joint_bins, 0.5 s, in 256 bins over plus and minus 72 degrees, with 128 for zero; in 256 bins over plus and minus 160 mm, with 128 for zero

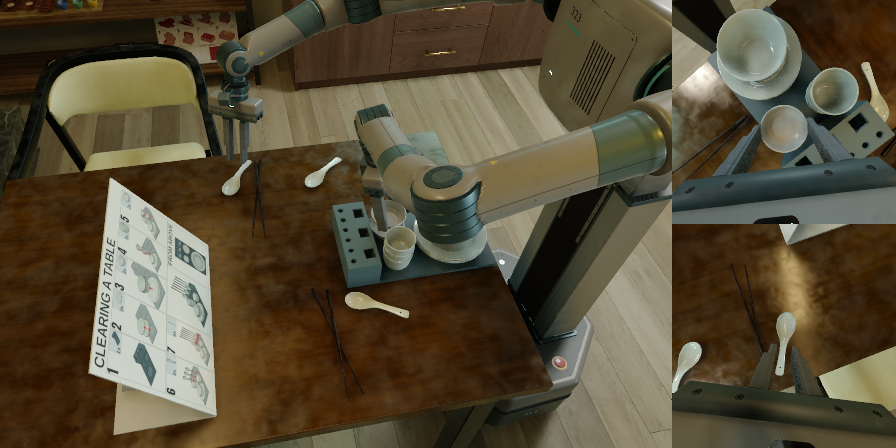R joints 69 35 -80 51 -91 67 -44, 780 -340 69, 13 22 -97, 84 -54 -1, 27. L joints 79 4 -108 95 87 -79 -123, 458 -50 81, -17 12 -98, 58 82 0, 82. Torso joints 796. Base. Camera 809 712 1039, -18 -61 -77, -97 26 2

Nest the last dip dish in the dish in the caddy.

128 128 128 128 128 128 128 55 128 128 128 128 128 128 128 141 128 128 128 128
